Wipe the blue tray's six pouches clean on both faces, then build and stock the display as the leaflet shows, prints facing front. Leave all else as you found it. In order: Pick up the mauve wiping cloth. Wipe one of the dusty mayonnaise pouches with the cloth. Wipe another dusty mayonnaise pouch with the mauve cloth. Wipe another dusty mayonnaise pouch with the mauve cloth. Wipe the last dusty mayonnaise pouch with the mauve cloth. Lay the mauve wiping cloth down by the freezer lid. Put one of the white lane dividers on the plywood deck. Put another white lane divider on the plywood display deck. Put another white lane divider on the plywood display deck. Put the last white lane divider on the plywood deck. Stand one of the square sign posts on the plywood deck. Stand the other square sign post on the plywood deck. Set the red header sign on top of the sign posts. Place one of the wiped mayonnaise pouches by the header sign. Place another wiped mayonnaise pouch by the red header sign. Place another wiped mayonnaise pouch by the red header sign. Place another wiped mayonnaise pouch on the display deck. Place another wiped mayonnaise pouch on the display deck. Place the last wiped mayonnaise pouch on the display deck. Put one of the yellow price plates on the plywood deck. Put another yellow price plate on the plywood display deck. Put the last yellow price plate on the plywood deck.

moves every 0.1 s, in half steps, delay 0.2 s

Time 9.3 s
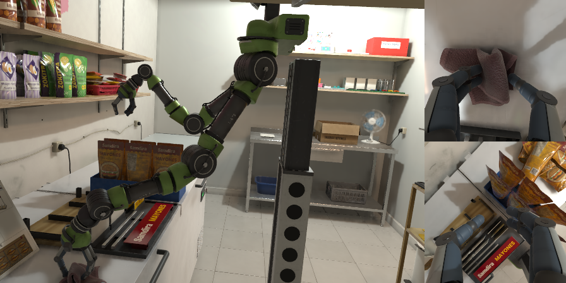C510 R392543672471591531574500568038t500472646i512527647m488527647e486550664 L404653492500600491400500503042t500530645i512471647m488471647e496566530

Lt500496500i500505500m500505500
Lt500496500i500505500m500505500
Lt500496500i500505500m500505500
Lt500496500i500505500m500505500
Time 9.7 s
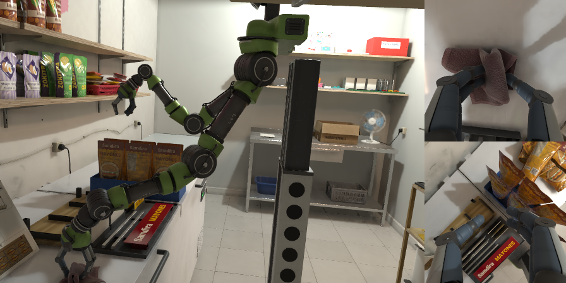C510 R392543672471591531574500568038t500472646i512527647m488527647e486550664 L404653492500600491400500503031t500524645i512476647m488476647e496566530

Lt500496500i500505500m500505500
Lt500496500i500505500m500505500
Lt500496500i500505500m500505500
Lt500496500i500505500m500505500
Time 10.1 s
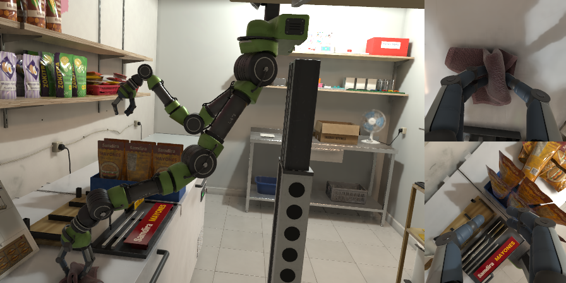C510 R392543672471591531574500568038t500472646i512527647m488527647e486550664 L404653492500600491400500503021t500520645i512482647m488482647e496566530

Lt500496500i500505500m500505500
Lt500495500i500505500m500505500
Lt500495500i500506500m500506500
Lt500495500i500506500m500506500
